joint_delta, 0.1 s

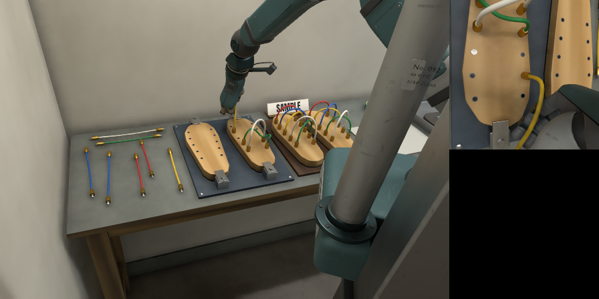R joints -52 49 87 28 -116, 472 467 78, 72 4 -69, -67 31 -68, 17, tips 15 30 125, 22 62 125, 4 63 125. Torso joints 683. Base. Camera -436 279 612, 77 18 -61, 27 -96 6

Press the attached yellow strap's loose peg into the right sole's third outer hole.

R500500500500500492t501506499i500498500m500496500 B500500500
